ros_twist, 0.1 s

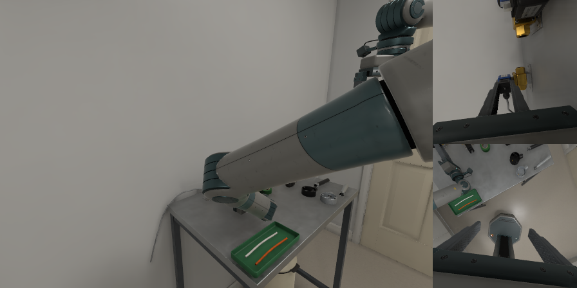R 438 66 1248, 0 0 -100, 0 -100 0, 128. L 761 490 930, 81 59 0, 0 0 -100, 27. Camera -71 541 1326, 97 -5 -24, -6 -100 -2

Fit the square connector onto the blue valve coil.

right_twist: {linear: {x: -0.001, y: 0.000, z: 0.000}, angular: {x: 0.00, y: 0.00, z: 0.00}}
right_gripper: {position: 0.128}
left_twist: {linear: {x: 0.032, y: 0.023, z: 0.001}, angular: {x: 0.00, y: 0.00, z: 0.00}}
left_gripper: {position: 0.000}
